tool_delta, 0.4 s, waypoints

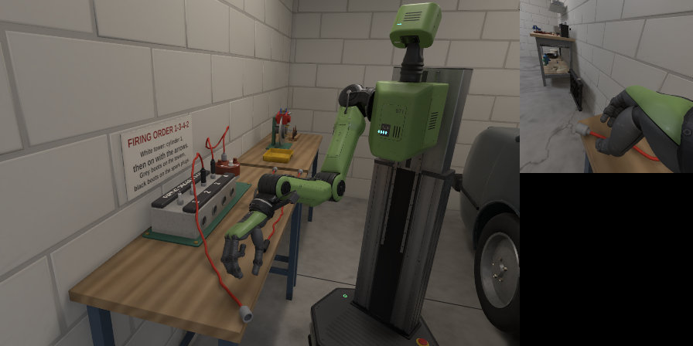R -17 442 612, 10 89 -45, -86 -15 -49, 28, tips 15 25 124, 24 68 125, 6 68 125, -10 40 66. Base. Camera 516, 1 32 95, 100 -3 0

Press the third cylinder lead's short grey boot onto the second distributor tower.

R504502520503498498501t500500500i500500500m500500500r500500500 B500500500
